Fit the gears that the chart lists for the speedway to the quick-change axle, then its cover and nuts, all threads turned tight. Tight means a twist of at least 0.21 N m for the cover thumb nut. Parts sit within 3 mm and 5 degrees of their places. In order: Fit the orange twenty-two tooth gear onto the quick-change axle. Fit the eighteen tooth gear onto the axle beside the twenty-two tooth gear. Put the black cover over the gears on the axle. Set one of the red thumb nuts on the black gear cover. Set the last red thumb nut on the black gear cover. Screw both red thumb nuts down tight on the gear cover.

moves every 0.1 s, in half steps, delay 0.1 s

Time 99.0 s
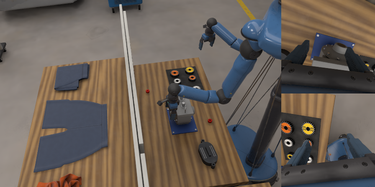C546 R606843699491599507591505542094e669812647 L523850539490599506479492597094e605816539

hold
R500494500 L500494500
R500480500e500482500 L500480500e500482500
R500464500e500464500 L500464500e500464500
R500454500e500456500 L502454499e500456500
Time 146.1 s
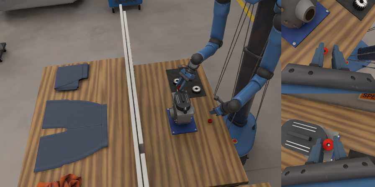C546 R542837582449580468447500585031e616807665 L596868553462578550580500560024e677807576

hold
hold
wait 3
L498508501497486495532
L496518502495470489500
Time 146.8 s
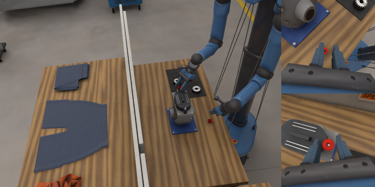C546 R542837582449580468447500585042e616807665 L596868553462578550580500560024e677807576

L496524502494458487500
L494528501491450486500
L494530501492444488500
L494530501493442490500
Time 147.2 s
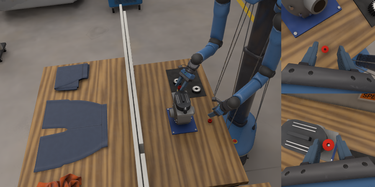C546 R542837582449580468447500585042e616807665 L595873553457584534558496581056e682807581

L494530501495440494500
L494528501496440500500
L496526500495446504500
L496522500497452504500
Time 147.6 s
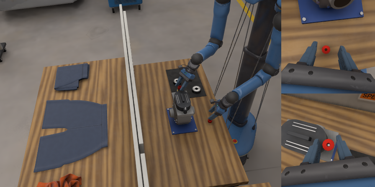C546 R542837582449580468447500585042e616807665 L593880553451587509516498599056e689807585

L498516501497464504500
L498510501500476504500
L498506501502486504500
hold
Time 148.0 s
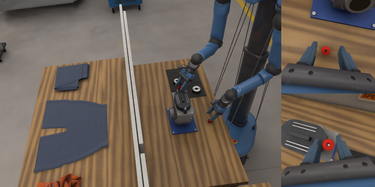C546 R542837582449580468447500585042e616807665 L593884554448585493487500599056e693806585

hold
hold
L502522495497500499488
L503544492
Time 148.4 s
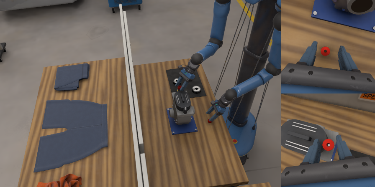C546 R542837582449580468447500585042e616807665 L593885553448585493486500599056e693806585

L502546495
L501538497
L500522500500500500460
L500506500500500500460
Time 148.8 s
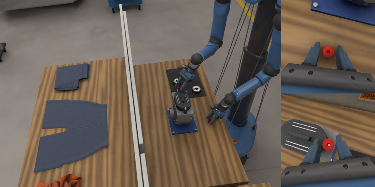C546 R542837582449580468447500585042e616807665 L593894552448585492486501599037e689807584

L500500500500500500470
hold
hold
hold
L500472500
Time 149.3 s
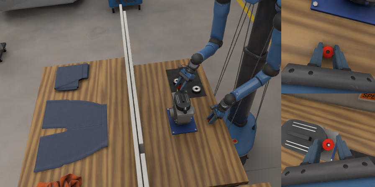C546 R542837582449580468447500585042e616807665 L593895552448585492486501599028e689807583

L497442499
L482422495500502500500
L469412490500506500500
L457410485500508500500
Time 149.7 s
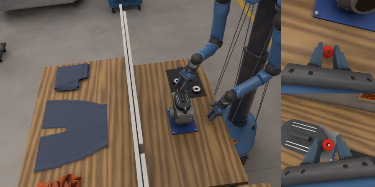C546 R542837582449580468447500585042e616807665 L590881552448585492487501599028e691807584

L450414484500508500500
L445416482500510500500
L445416482499510498500
L445414482500508500500
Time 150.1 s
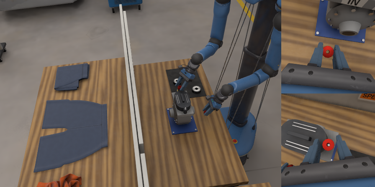C546 R542837582449580468447500585042e616807665 L579862548448585496494501600028e682807581

L445416482500508500500
L442420481500510500500
L440422480500510500500
L441430477500508500500
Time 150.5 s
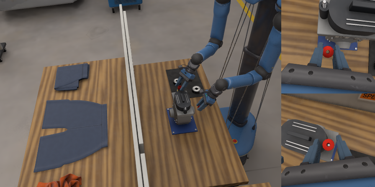C546 R542837582449580468447500585042e616807665 L568845544448585499500501600028e672806576

L441440479500508500500
L452456483500506500500
L465470488500504500500
L481484493
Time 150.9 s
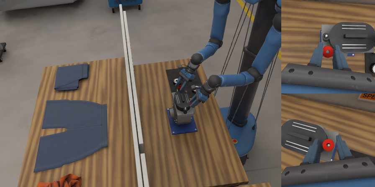C546 R541837582449580468447500585042e616807665 L556832539448585502506501600028e657803570

hold
hold
hold
hold
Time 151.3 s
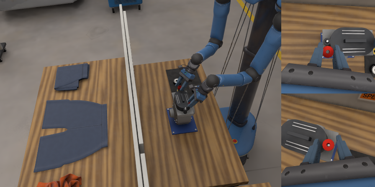C546 R542837582449580468447500585042e616807665 L554831539448585503507501600028e654802568

L487500500
L473502499
L469504499
L471506500
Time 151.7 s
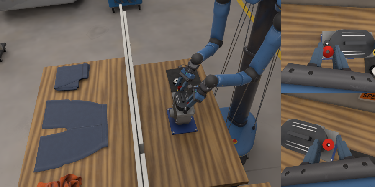C546 R542837582449580468447500585042e616807665 L551831539448585503507501600028e652801568

L478506501
L489508501501500502500
L496510500
L500512500
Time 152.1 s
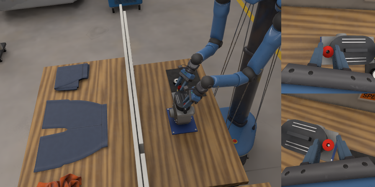C546 R541837582449580468447500585042e616807665 L546833538447585503507501600028e649800567

L500512500
L500512500
L500512500
L500512500
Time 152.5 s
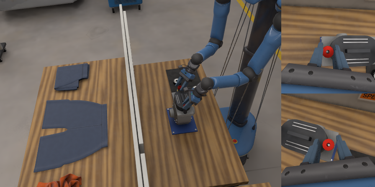C546 R542837582449580468447500585042e616807665 L546835538447585503507501600028e649800567

L500508500
hold
hold
hold
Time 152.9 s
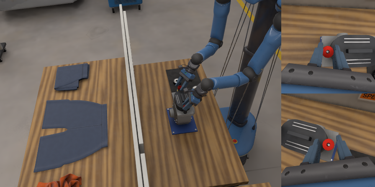C546 R542837582449580468447500585042e616807665 L546837538447585503507501600028e649800567

L501502502500500500514
hold
hold
hold
L500498500
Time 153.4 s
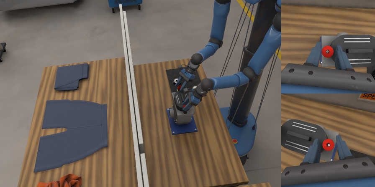C546 R542837582449580468447500585042e616807665 L546837538447585503507501600042e649800567

L500498500
hold
hold
R501500502506500493500 L502500499500498491500
R503502501510498484500 L502502499499494483500
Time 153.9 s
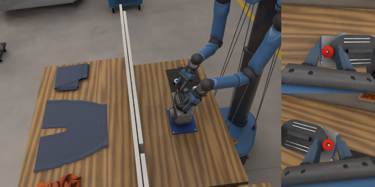C546 R542837582450581469447499585042e615807664 L546837538450586502506501600042e648800567

R503506501514498478500 L502504499499494478500
R501506502518498472500 L502504499501494473500
R501504502519496471500 L502502499500492471500
R503504501519496471500 L504504500499492470500
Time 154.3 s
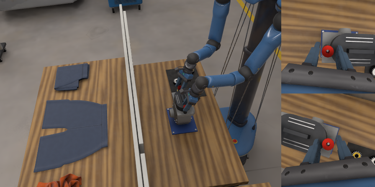C546 R542838582465591478446500584042e610806658 L546838538464593500502500600042e642797566

R505502502519496471500 L506504499501492469500
R504500505519498471500 L506500499501492469500
R504502503518498472500 L505498502502492472500
R503502501515496475500 L503500501502492477500
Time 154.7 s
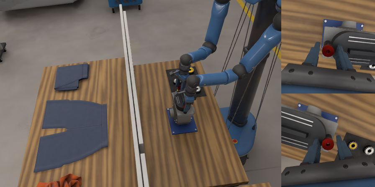C546 R543838583487599491443500582042e601804648 L547839538487599499496500600042e632790564

R504500503512498483500 L503500501500494482500
R504498503509500487500 L504498500500498487500
L503498501501498493500
hold
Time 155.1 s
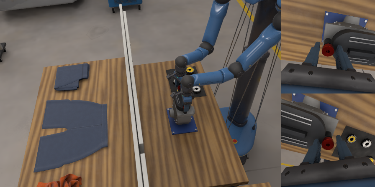C546 R543839583500600500442500582042e595800641 L548839538500600500492500600042e624784562

hold
hold
R500498500502498499497 L500498500500502500497
R499498498502498499460 L499498498
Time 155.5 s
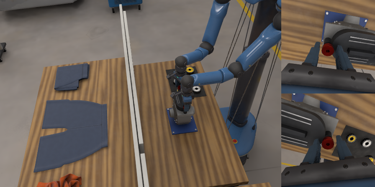C546 R544838583500600500442500581042e595800641 L548838538500600500492500600042e624784562

R499498498500500500460
R500500500500500500460 L502502499500500500460
hold
L502500499
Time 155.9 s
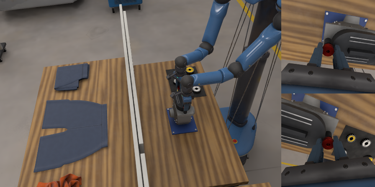C546 R543838583500600500441500581028e594800641 L548838538500600500492500600029e624784562

hold
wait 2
R500500500500546500500 L502500499500546500500
R500500500500592500500 L502500499500592500500
R500500500501606502500 L502500499500606500500
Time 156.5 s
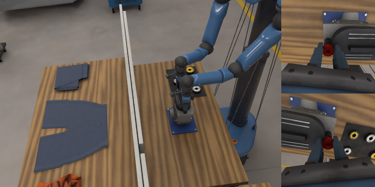C546 R543838583500600500463500593028e594800641 L548838538500600500516500599029e624784562

R500500500501608502500 L502500499500608500500
R500500500500608500500 L502500499500610500500
R500500500500608500500 L502500499500610500500
R500500500501608502500 L502500499500610500500
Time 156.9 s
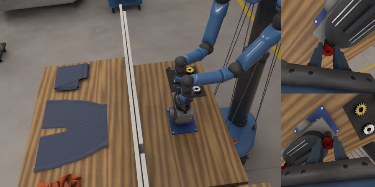C546 R543838583500600500552500585028e594800641 L548839538500600500589500546029e624784562

R500500500501608502500 L502500499500608500500
R500500500500608500500 L502500499500608500500
R500500500500608500500 L501500497500608500500
R500500500501608502500 L499500498500608500500
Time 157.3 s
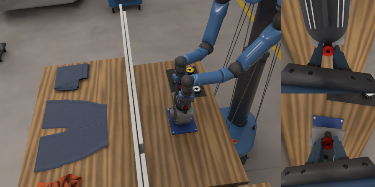C546 R543838583500600500596500530028e594800641 L548839538500600500597500475029e624785562

R500500500501608502500 L499500498500608500500
R500500500500608500500 L499500498500608500500
R500500500500608500500 L499500498500608500500
R500500500501608502500 L499500498500608500500
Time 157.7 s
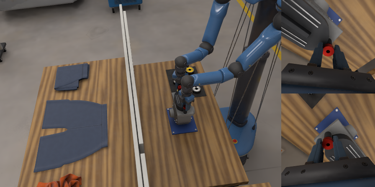C546 R543838583500600500581500441028e594800641 L548839538500600500538500408029e624784562

R500500500500608500500 L499500498500608500500
R500500500500608500500 L500500500500608500500
R500500500502608499500 L500500500500608500500
R500500500500608500500 L500500500500608500500
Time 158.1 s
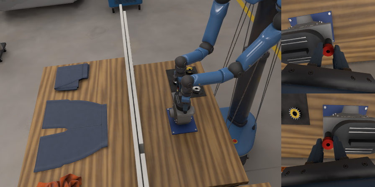C546 R543839583500600500521500402028e594800641 L548839538500600500467500406029e624784562

R500500500501606502500 L500500500500608500500
R500500500500608500500 L500500500500608500500
R500500500500608500500 L500500500500606500500
R500500500500608500500 L500500500500608500500
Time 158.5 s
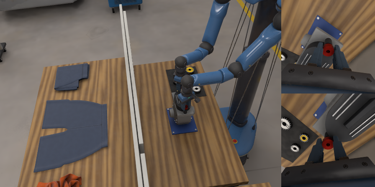C546 R543839583500600500442500418028e594800641 L548839538500600500408500460029e624784562

R500500500500608500500 L500500500500608500500
R500500500500608500500 L500500500500608500500
R500500500500608500500 L500500500500608500500
R500500500500608500500 L500500500500608500500
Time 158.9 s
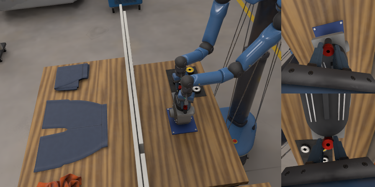C546 R543839583500600500400500498028e594800641 L548839538500600500413500550029e624784562

R500500500500600500510 L500500500500600500510
R500500500500566500500 L500500500500566500509
R500500500500528500500 L500500500500528500500
L502500499500508500500
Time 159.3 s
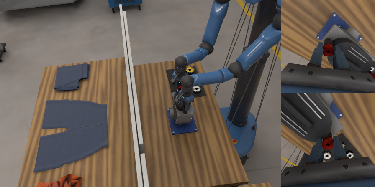C546 R543839583500600500411500546028e594800641 L548839538500600500448500585029e624784562

hold
L500500500
hold
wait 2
R500500500500454500500 L501500502500454500500
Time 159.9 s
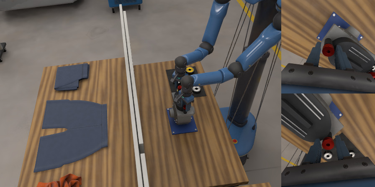C546 R543839583500600500412500547038e594800641 L548839538500600500449500586038e624784562

R500500500500408500500 L501500502500408500500
R500500500500394500500 L500500500500394500500
R501500502500394500500 L500498500500392500500
R501498502500392500500 L500498500500392500500
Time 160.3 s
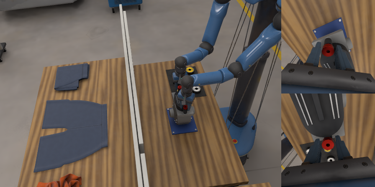C546 R543839583500600500403500474038e594800641 L548839538500600500404500528038e624784562

R500498500500392500500 L500500500500392500500
R500500500500392500500 L502500499500394500500
R502500499500392500500 L502498499500392500500
R502500499500392500500 L500500500500392500500
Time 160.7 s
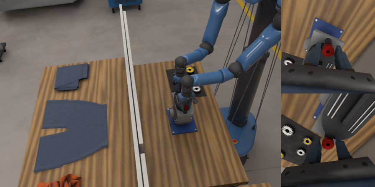C546 R543839583500600500454500411038e594800641 L548839538500600500415500448038e624784562

R500500500500392500500 L501500502500392500500
R501500502500394500500 L501498502500392500500
R501498502500392500500 L500500500500392500500
R500498500502392499500 L500500500500394500500
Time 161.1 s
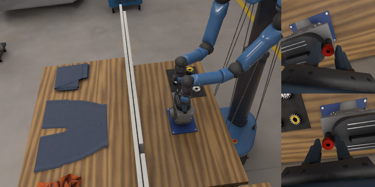C546 R543839583500600500534500406038e594800641 L548839538500600500481500402038e624784562

R500500500502392499500 L500498500500392500500
R500500500500394500500 L500498500500392500500
R500500500500392500500 L500500500500392500500
R500498500500392500500 L501500502500392500500
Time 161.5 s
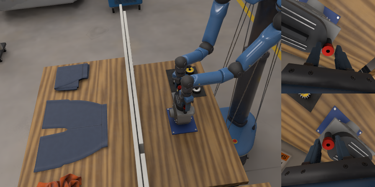C546 R543839583500600500588500452038e594800641 L548839538500600500550500414038e624784562

R500498500500392500500 L501500502500392500500
R500500500500392500500 L500500500500392500500
R500500500500392500500 L500498500500392500500
R503500501500392500500 L500498500501392502500
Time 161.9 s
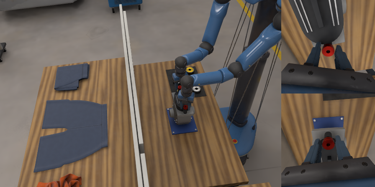C546 R543839583500600500595500533038e594800641 L548839538500600500598500479038e624784562

R503500501500392500500 L502500499501394502500
R500500500500392500500 L502500499500392500500
R500498500500394500500 L500498500500392500500
R500498500502392499500 L500500500500392500500
